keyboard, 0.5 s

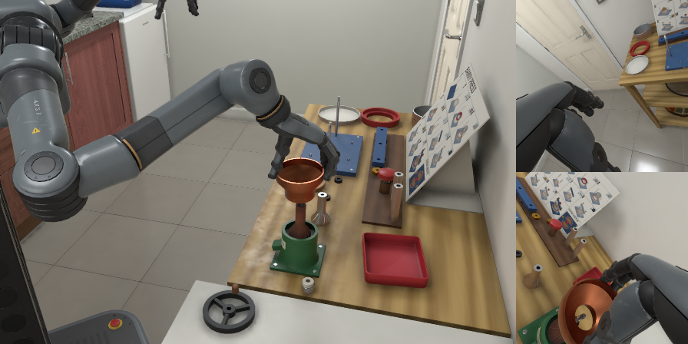R 83 477 833, 1 100 1, 98 -1 18, 89, tips 16 -10 123, 28 95 124, 6 95 125, -16 88 121. L -252 330 1545, 0 100 0, -88 0 -47, 96, tips 17 13 122, 29 -106 123, 6 -107 125, -18 -107 121. Camera 705, 0 50 87, 100 1 0

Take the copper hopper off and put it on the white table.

R> a17 r20 s93 x15
